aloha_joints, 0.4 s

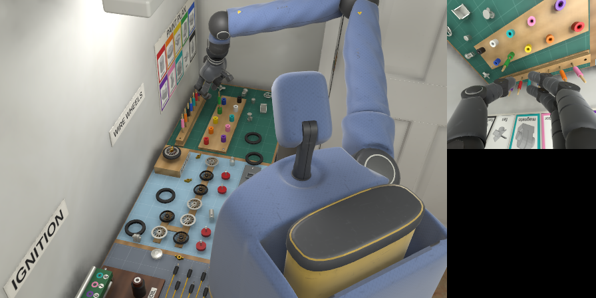R joints 123 32 -122 103 -66 3 50, 869 -194 152, 35 -5 -94, -29 94 -16, 22, tips 0 -23 176, 15 22 178, -15 21 178. Torso joints 560. Base. Camera -551 519 1249, 66 -36 -66, -47 -88 1
[2.139, 0.559, -2.129, 1.797, -1.147, 0.057, 0.870, 0.14, 0.000, -0.023, 0.176, 0.015, 0.022, 0.178, -0.015, 0.021, 0.178, 0.560, 0.000, 0.000, 0.000]

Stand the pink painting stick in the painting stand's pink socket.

[2.121, 0.435, -2.077, 1.832, -1.168, 0.059, 1.032, 0.14, 0.000, -0.023, 0.176, 0.015, 0.021, 0.178, -0.015, 0.021, 0.178, 0.559, 0.000, 0.000, 0.000]
